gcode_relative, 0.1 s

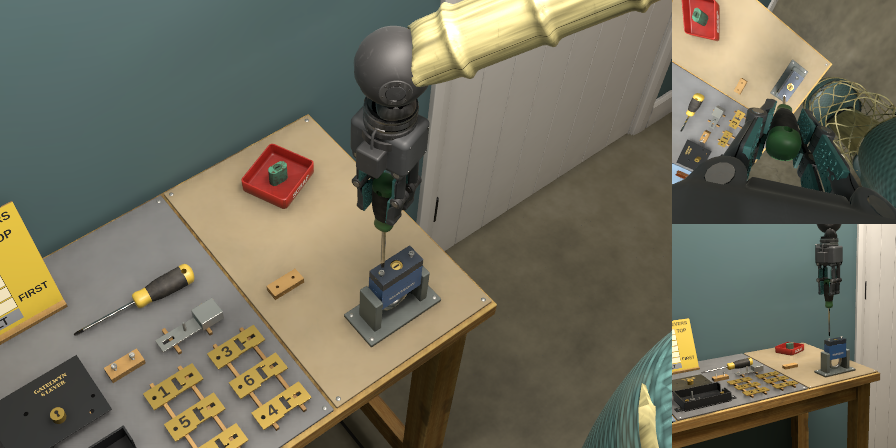R 514 239 307, 0 -1 -100, -80 -60 0, 31. Camera -180 530 1262, 57 -18 -80, -31 -95 0

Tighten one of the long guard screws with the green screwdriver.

G91 G1 X-0.4 Y0.5 Z0.0 A-0.3 B0.0 C12.5 S16.9
